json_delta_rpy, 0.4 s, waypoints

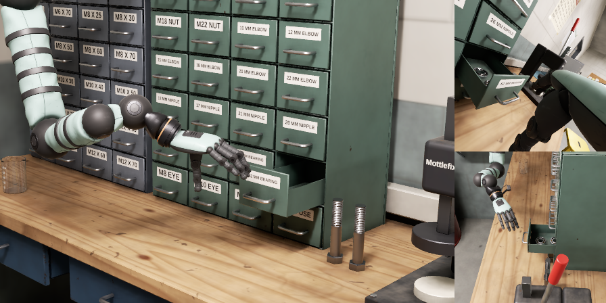R 568 129 194, 29 28 -91, 80 45 39, 96, tips 15 -12 123, 26 105 124, 5 106 125, -16 106 122, -40 102 103. Camera 1667 -1019 648, -67 71 -24, 73 69 1

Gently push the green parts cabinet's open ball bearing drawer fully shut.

{"arm": {"position": {"x": -2.5, "y": 16.1, "z": -30.9}, "rotation": {"roll": 11.7, "pitch": 1.7, "yaw": 11.5}, "thumb": {"thumb_x": 0.0, "thumb_y": 0.1, "thumb_z": 0.0}, "index": {"index_x": 0.0, "index_y": -0.1, "index_z": 0.0}, "ring": {"ring_x": 0.0, "ring_y": -0.1, "ring_z": 0.0}}}
